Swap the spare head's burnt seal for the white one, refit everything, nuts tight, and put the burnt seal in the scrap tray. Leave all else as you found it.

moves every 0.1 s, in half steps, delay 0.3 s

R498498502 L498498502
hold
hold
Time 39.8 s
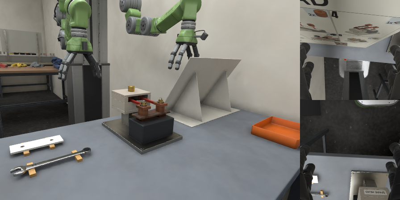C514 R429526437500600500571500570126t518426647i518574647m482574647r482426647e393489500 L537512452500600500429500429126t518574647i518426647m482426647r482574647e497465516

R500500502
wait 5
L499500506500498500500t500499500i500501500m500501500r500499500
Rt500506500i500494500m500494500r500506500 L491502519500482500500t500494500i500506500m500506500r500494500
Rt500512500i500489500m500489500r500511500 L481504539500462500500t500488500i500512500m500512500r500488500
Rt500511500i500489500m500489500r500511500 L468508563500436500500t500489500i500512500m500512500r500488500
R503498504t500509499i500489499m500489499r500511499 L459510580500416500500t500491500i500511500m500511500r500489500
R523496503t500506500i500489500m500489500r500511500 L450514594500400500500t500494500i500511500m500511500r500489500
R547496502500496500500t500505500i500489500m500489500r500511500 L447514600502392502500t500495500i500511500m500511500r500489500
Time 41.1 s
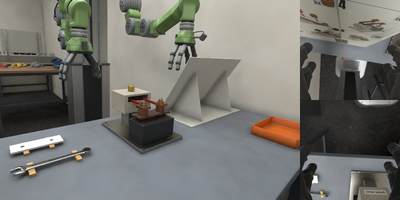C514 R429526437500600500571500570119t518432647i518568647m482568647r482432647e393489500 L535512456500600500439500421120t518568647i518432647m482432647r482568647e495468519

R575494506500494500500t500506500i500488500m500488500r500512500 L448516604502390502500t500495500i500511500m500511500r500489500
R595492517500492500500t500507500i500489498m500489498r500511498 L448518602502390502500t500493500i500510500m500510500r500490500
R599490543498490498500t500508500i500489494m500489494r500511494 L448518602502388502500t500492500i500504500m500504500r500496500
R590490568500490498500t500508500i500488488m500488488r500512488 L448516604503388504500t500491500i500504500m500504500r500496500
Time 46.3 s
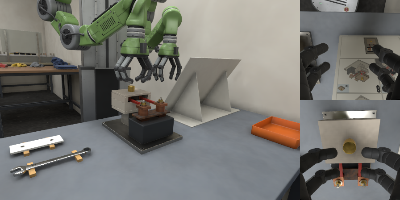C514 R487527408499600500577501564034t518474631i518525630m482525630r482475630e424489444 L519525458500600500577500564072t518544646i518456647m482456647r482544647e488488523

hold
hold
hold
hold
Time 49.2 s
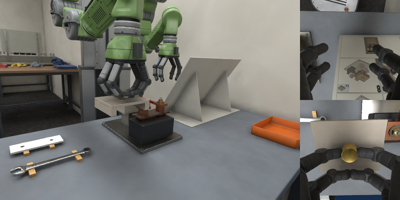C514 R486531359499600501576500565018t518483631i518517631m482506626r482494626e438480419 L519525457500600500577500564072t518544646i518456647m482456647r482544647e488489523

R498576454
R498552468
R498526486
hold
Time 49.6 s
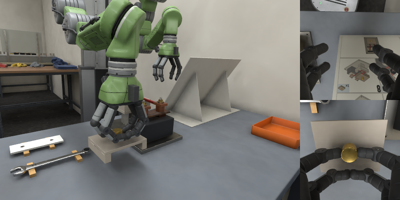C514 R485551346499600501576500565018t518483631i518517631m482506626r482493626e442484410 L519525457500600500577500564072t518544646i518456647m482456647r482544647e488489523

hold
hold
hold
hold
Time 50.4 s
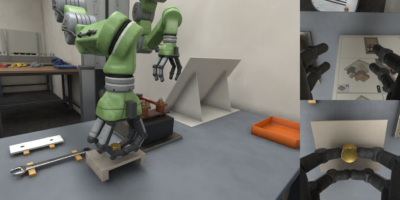C514 R485557343500600500576500565018t518483631i518517631m482506626r482493626e442484407 L519525457500600500577500564072t518544646i518456647m482456647r482544647e488489523

hold
hold
R498498502t500509495i500485491r500503498
hold
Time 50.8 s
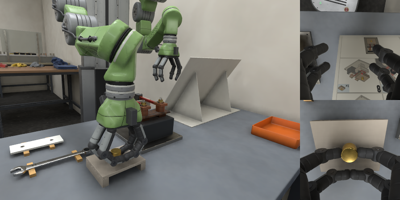C514 R486560343500600500576500565018t518483631i518517631m482506626r482493626e443485406 L519525457500600500577500564072t518544646i518456647m482456647r482544647e488489523

hold
hold
hold
R496498503
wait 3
Rt500505498i500491496m500498499r500502499
Rt500500501i500499500m500499500r500501500
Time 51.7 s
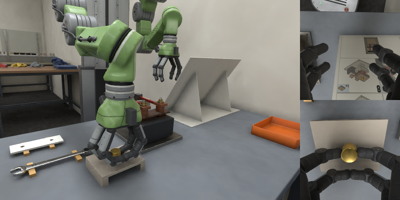C514 R485560343500600500576500565019t519482631i518517631m482506626r482493626e443485406 L519525457500600500577500564072t518544646i518456647m482456647r482544647e488489523

Rt500499500i500501500m500501500r500499500
Rt500498500i500501500m500502500r500498500
Rt500498499i500502499m500503500r500497500
Rt500497499i500502499m500503500r500497500
Rt500493499i500508499m500512502r500488502
Rt500494500i500508500m500514503r500486503
Rt500497500i500505500m500513503r500487503
Ri500501500
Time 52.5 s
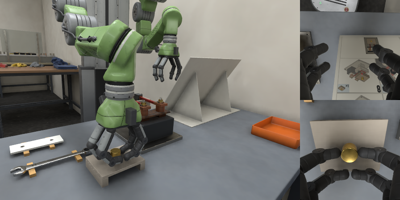C514 R485560343500600500576500565025t519479631i518520631m482510627r482490627e443485406 L519525457500600500577500564072t518544646i518456647m482456647r482544647e488489523

hold
Ri500499500m500502501r500498501
hold
hold
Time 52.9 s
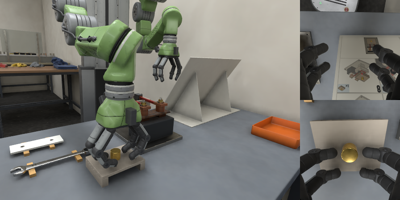C514 R485560343500600500576500565035t519475631i518526631m482524630r482476630e443485406 L519525457500600500577500564072t518544646i518456647m482456647r482544647e488489523

R498488502
R498468502
R502450512500508500500
R506444527500520500500
R513440549500538500500
R520434570500556500500
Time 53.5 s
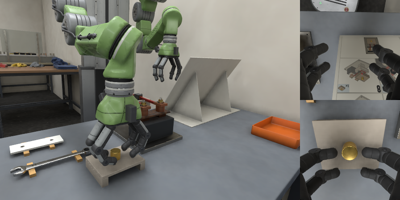C514 R485557343500600500576500564035t519475631i518525631m482525631r482475631e442485407 L519525457500600500577500564072t518544646i518456647m482456647r482544647e488489523

R524428584502568500500
R525426591502574502500
R527438591502574502500
R526456589502574500500
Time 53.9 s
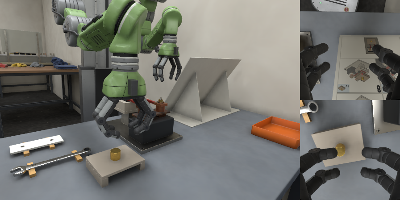C514 R488545352501600499590500544035t519475631i518525631m482525631r482475631e441486414 L519525457500600500577500564072t518544646i518456647m482456647r482544647e488489523

R521474578504564499500
R514486559504550499500
R509494535502530502500
R504498518502514502500
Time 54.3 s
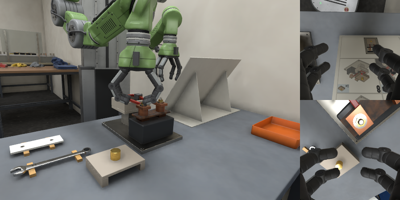C514 R493532370500600498600499493034t519475631i518525631m482525631r482475631e439487424 L519525457500600500577500564072t518544646i518456647m482456647r482544647e488489522

hold
hold
hold
R498516502500502500500t500506500i500495500m500495500r500505500
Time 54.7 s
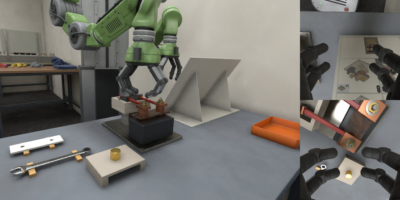C514 R495530378500600499595500469034t519475631i518525631m482525631r482475631e439488427 L519525457500600500577500564072t518544646i518456647m482456647r482544647e488489522

R498532502500504500500
R498536500500504500500i500495500m500495500r500505500
R498526500t500502500i500495500m500496500r500504500
R498514500t500502500
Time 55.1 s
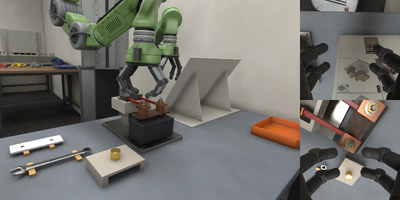C514 R495532378500600500595500468033t519476631i518524631m482524631r482476631e439489427 L519525457500600500577500564072t518544646i518456647m482456647r482544647e488489522

Rt500502500i500498500
Rt500501499i500495498m500495498r500505498
Rt500501500i500499500m500499500r500501500
Rt500501499i500496499m500497499r500503499
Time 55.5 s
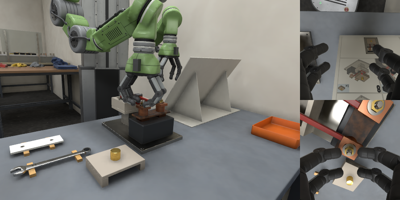C514 R495538378499600500594501466021t519481631i518518631m482518631r482481631e439491427 L519525457500600500577500564072t518544646i518456647m482456647r482544647e488489522

Rt500501500i500499501m500499501r500501501
Rt500504501i500496501m500496501r500504501
Rt500504501i500496501m500496501r500504501
Rt500505500i500495500m500495500r500505500
Rt500504500
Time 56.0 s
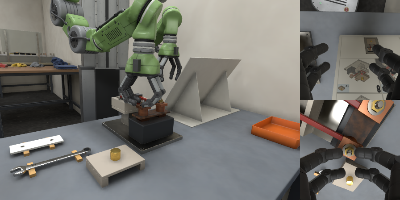C514 R495538378500600500594500466015t519483630i518514630m482515630r482485630e439491427 L519525457500600500577500564072t518544646i518456647m482456647r482544647e488489522

Rt500501498i500496497m500497498r500503498
Rt500502497i500494496m500496497r500504497
Rt500504497i500493496m500495497r500505497
R498500502500490500500t500503499i500494498m500496499r500504499
R500500500500474500500t500504499i500493497
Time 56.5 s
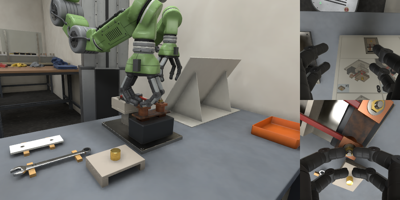C514 R495537378500600500594500466008t519487631i518512631m482510630r482490630e439491427 L519525457500600500577500564072t518544646i518456647m482456647r482544647e488489522

R506500501500440500500i500492497m500497499r500503499
R512500500500406500500t500504498i500491496m500496498r500504498
R515500504500386498500t500505498i500490495
R515500506500382498500i500489494m500495497r500505497
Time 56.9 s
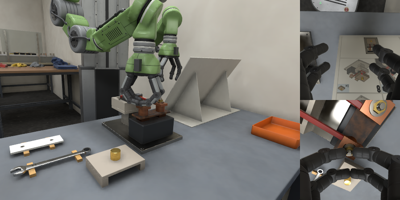C514 R495537378500600500597500474008t519488630i518511631m482507629r482493629e439491427 L519525457500600500577500564072t518544646i518456647m482456647r482544647e488489522

R514500510498384500500t500506497i500488494m500494497r500506497
R512500512498384500500
R508500515500384500500i500489494m500495497r500505497
R504502518500384500500t500505497m500496497
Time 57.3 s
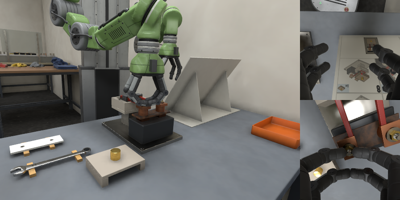C514 R499537378500600500589500545007t519488630i518511631m482506628r482494628e440488427 L519525457500600500577500564072t518544646i518456647m482456647r482544647e488489522

R502502518500384500500i500490495m500496498r500504498
R499500518500382500500t500504498i500491495m500497498r500503498e491482511 Le500502500
R494500517500382500500
R492500515500384498500
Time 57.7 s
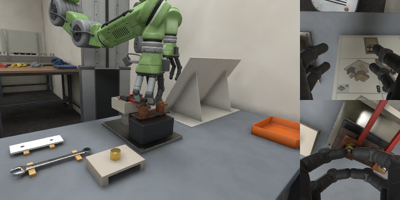C514 R501537381499600500527500596007t519488630i518511631m482506628r482494628e441486428 L519525457500600500577500564072t518544646i518456647m482456647r482544647e488489522

R490500514502384500500
R488500512502384500500
R485500510500382500500
R483500506500382500500
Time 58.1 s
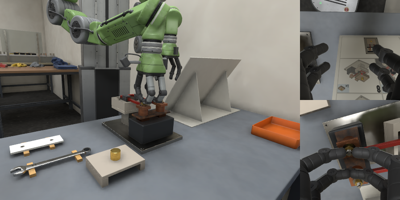C514 R500537385500600499446500584007t519488630i518511631m482506628r482494628e439483431 L519525457500600500577500564072t518544646i518456647m482456647r482544647e488489522

R482500502500382500500
R482502500500384500500
R483502496500384500500
R485500494500384500500
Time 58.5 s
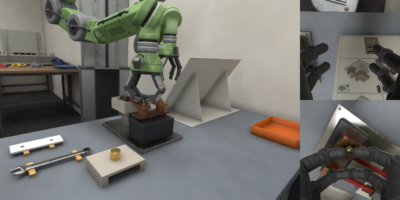C514 R497537387500600500401500517007t519488630i518511631m482506628r482494628e436480433 L519525457500600500577500564072t518544646i518456647m482456647r482544647e488489522

R486500490500382500500
R488500489500390502500i500490494m500496498r500504498
R493500493500430502500
R498502498500472500500
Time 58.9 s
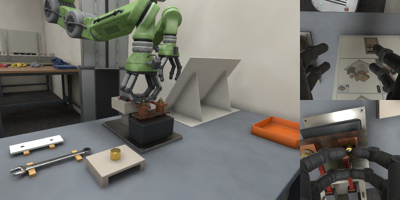C514 R494537386500600499421500439007t519488630i518511631m482506628r482494628e433478434 L519525457500600500577500564072t518544646i518456647m482456647r482544647e488489522

hold
hold
Ri500492496m500497499r500503499
Rt500501500i500497499m500499500r500501500
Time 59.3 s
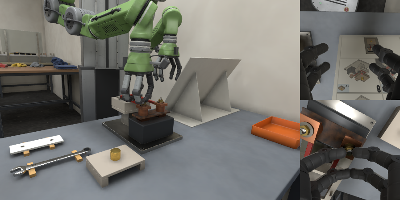C514 R492537384500600500463500407007t519488630i518511631m482506628r482494628e433475433 L519525457500600500577500564072t518544646i518456647m482456647r482544647e488489522

Rt500499500i500501500m500501500r500499500
Rt500498500
Rt500497500i500502500m500502499r500498499
R498500502t500497500i500503500m500503499r500497499
Rt500495500i500506500m500507500r500493500
Rt500497500i500506500m500508501r500492501
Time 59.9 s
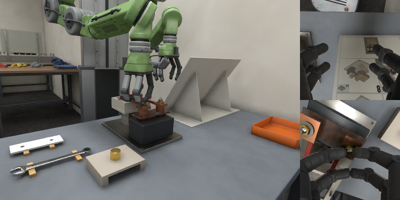C514 R492537384501600499463500407009t519487630i518512631m482507629r482493629e433475433 L519525457500600500577500564072t518544646i518456647m482456647r482544647e488489522

Ri500504500m500507502r500493502
Ri500501500
R500498502500504500500
R501498506500528500500i500499500m500501501r500499501e502494500 Le500502500
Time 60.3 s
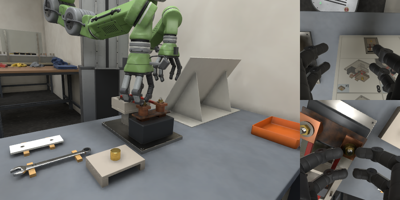C514 R492537384500600500462500407019t519482630i518517631m482513628r482487629e433476434 L519525457500600500577500564072t518544646i518456647m482456647r482544647e488489522

R503498510500558500500
R508500511500588500500
R512500511500606500500
R514498510500614500500
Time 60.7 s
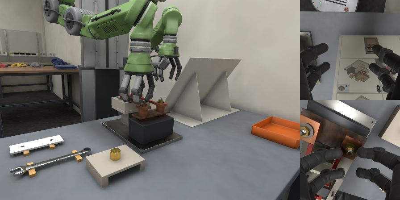C514 R492537384500600500456500410020t519482630i518518631m482517630r482483630e433475434 L519525457500600500577500564072t518544646i518456647m482456647r482544647e488489522

R515500508500616500500
R517500504500616498500
R516500500500616498500
R516498496500616500500
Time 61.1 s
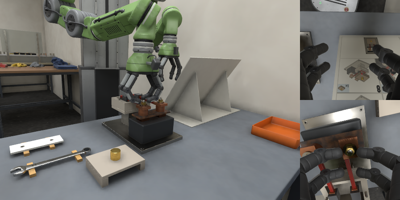C514 R495537386500600500408500460020t519482630i518518631m482517631r482483631e434478434 L519525457500600500577500564072t518544646i518456647m482456647r482544647e488489522

R515498494500616500500
R513498490500616500500
R508498487500616500500
R506498485500616498500
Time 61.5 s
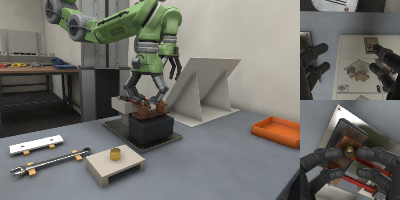C514 R498537386500600500409500541019t519482630i518517631m482517631r482483631e437481432 L519525457500600500577500564072t518544646i518456647m482456647r482544647e488489522

R502500484500616498500
R498500484500616500500
R496498484500616500500
R494498485500616500500
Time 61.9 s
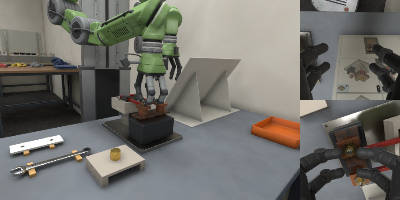C514 R501537384500600500469500595019t519482630i518517631m482517631r482483631e440484430 L519525457500600500577500564072t518544646i518456647m482456647r482544647e488489522

R490498485500616500500
R486500490500616500500
R483498492500616498500
R481500495500616500500
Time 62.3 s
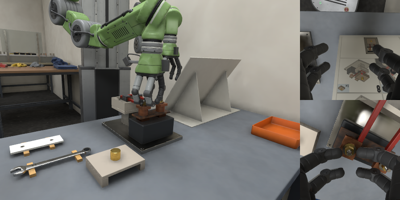C514 R500537380500600500549500587019t519482630i518517631m482517631r482483631e441487428 L519525457500600500577500564072t518544646i518456647m482456647r482544647e488489522

R482498499500614500500
R482498502500616500500
R481500507500616500500
R481500509500616500500
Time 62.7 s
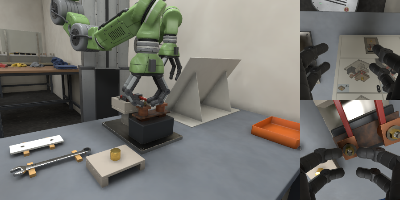C514 R497537378500600500597500523019t519482630i518517631m482517631r482483631e440490427 L519525457500600500577500564072t518544646i518456647m482456647r482544647e488489522

R485500510500608500500
R491498507500570500500
hold
R498500502500504500500
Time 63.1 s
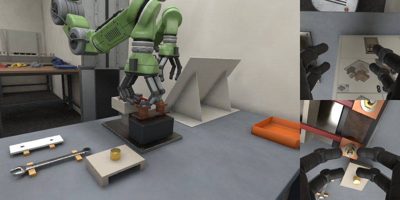C514 R494537379500600500583500444019t519482630i518517631m482517631r482483631e438493428 L519525457500600500577500564072t518544646i518456647m482456647r482544647e488489522

R498500502
hold
Rt500503500i500497500m500497500r500503500
Rt500505500i500495500m500495500r500505500
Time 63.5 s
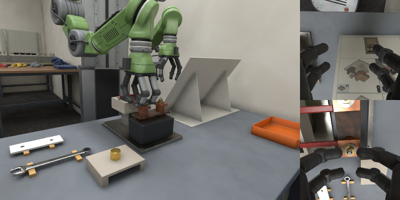C514 R493537380500600500561500421019t519482630i518517631m482517631r482483631e437495429 L519525457500600500577500564072t518544646i518456647m482456647r482544647e488489522

Ri500495500r500505500
Rt500504500i500495500m500495500r500505500
Rt500503500i500496500m500496500r500504500
Rt500503501i500500499
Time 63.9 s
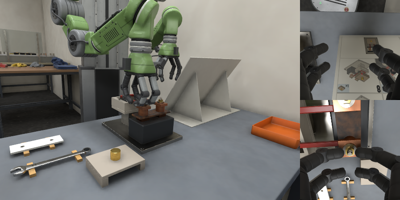C514 R493537380500600500561500421013t519485630i518514631m482514631r482486631e437495429 L519525457500600500577500564072t518544646i518456647m482456647r482544647e488489522

Rt500499500i500498499m500499499r500502499
Rt500501498i500494497m500496497r500504497
R498500500500498500500
R500500500500490500500t500503498i500493497m500496498r500504498
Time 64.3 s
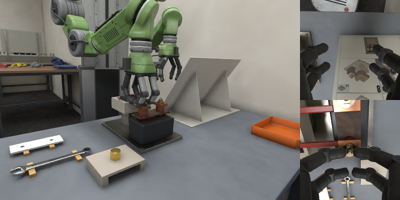C514 R493537380500600500561500421009t519488631i518513631m482510631r482490631e437494429 L519525457500600500577500564072t518544646i518456647m482456647r482544647e488489522

R500500498500476500500t500503499
R505500495500440500500
R511500492500402500500
R513500494500384500500i500493497m500497499r500503499
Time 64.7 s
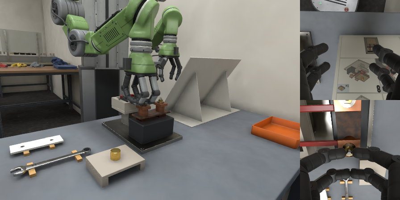C514 R493537379500600500565500424008t519487630i518511630m482507628r482493628e437494429 L519525457500600500577500564072t518544646i518456647m482456647r482544647e488489522

R516500498498380500500
R516500502498380500500
R515500504500380500500t500505498i500491496m500496498r500504498
R513500508500380500500t500506497i500490495m500494497r500505497
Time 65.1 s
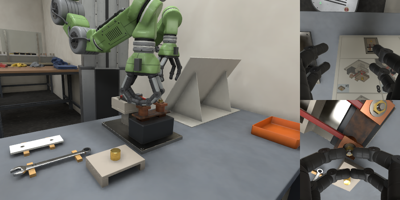C514 R496537378500600500598500482008t519488630i518511630m482507628r482494628e439492427 L519525457500600500577500564072t518544646i518456647m482456647r482544647e488489522

R514500512500380500500
R510500515500380498500
R506500517500380498500
R504500518500378500500
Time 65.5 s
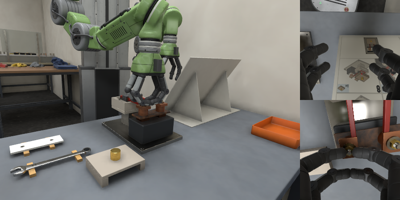C514 R499537379500600500578500563007t519488630i518511631m482506628r482494628e441489427 L519525457500600500577500564072t518544646i518456647m482456647r482544647e488489522

R500500518500380500500
R497500519500380500500
R492500517500380498500
R490500516500380500500t500505498m500496498r500505498
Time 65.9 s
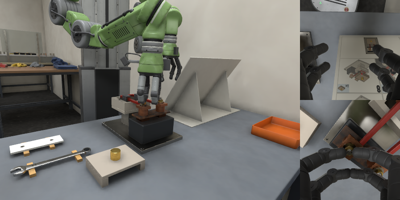C514 R501537382499600500503500600007t519488630i518511631m482506628r482494628e441487428 L519525457500600500577500564072t518544646i518456647m482456647r482544647e488489522

R486500514500380500500
R483500510500380500500i500490495
R483502506500380500500r500504498
R482502502500380500500i500491495m500496498
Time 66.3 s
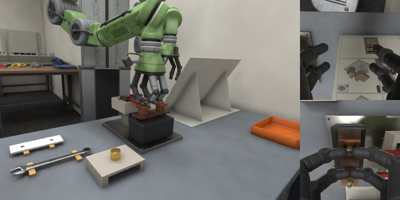C514 R499537386499600500427500568007t519488630i518511631m482506629r482494629e439485431 L519525457500600500577500564072t518544646i518456647m482456647r482544647e488489522

R482502500500380500500t500504498r500503498
R481502497502380500500i500491496m500497499
R483502492502380502500i500492496r500503499
R486502490500380502500
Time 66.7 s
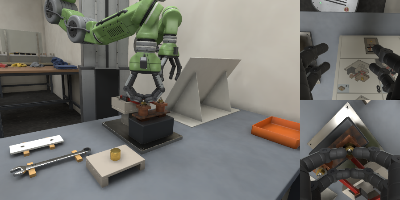C514 R496537387500600499401500489007t519488630i518512631m482506629r482494629e435482433 L519525458500600500577500564072t518544646i518456647m482456647r482544647e488489522

R488502488500388500500
R493502493500428500500
R498502498500470500500
hold
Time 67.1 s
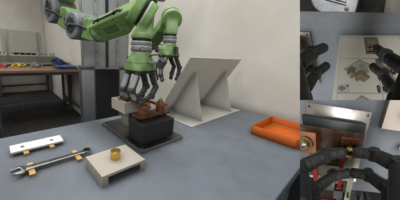C514 R493537385500600500443500418007t519488630i518512631m482506629r482494629e433479433 L519525457500600500577500564072t518544646i518456647m482456647r482544647e488489522

Rt500503499m500498499r500502499
Rt500502499i500494497
Rt500501500i500498500m500499500r500501500
Rt500499500i500501500m500501500r500499500
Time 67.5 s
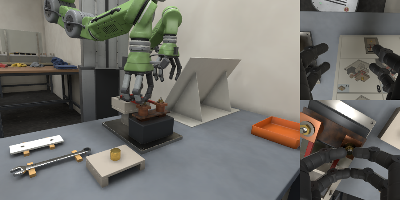C514 R492537384501600500463500407008t519488630i518512631m482507630r482493630e433478433 L519525457500600500577500564072t518544646i518456647m482456647r482544647e488489522

Rt500498500
Rt500497500i500502500m500502500r500498500
Rt500497500i500503501m500503500r500497500
Rt500495500i500506500m500508500r500492500
R498498500t500497500i500507500m500508500r500492500
Ri500504500m500507501r500493501
Ri500501500
R500498502500506500500i500499500
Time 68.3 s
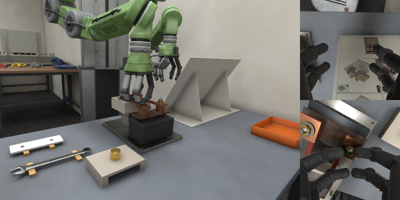C514 R492537384500600500463500407015t519484630i518515631m482510630r482490630e433478433 L519525457500600500577500564072t518544646i518456647m482456647r482544647e488489522

R501498506500530500500
R503500510500558500500i500499500
R508500511500586500500
R512498511500606500500
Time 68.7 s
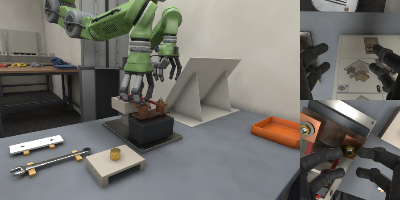C514 R492537384500600500462500408020t519482630i518519631m482517630r482483630e433478433 L519525457500600500577500564072t518544646i518456647m482456647r482544647e488489522

R514498510500614500500
R515500508500616500500
R517500504500616500500
R516500500500616500500
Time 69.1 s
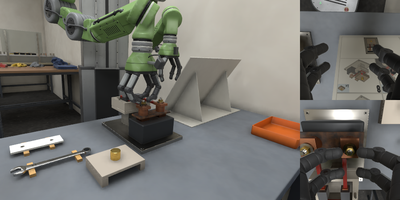C514 R494537386500600500418500442019t519482630i518518631m482517630r482483631e434480434 L519525457500600500577500564072t518544646i518456647m482456647r482544647e488489522

R516498496500616500500
R513498494500616500500
R513498490500616498500
R509500489500616498500
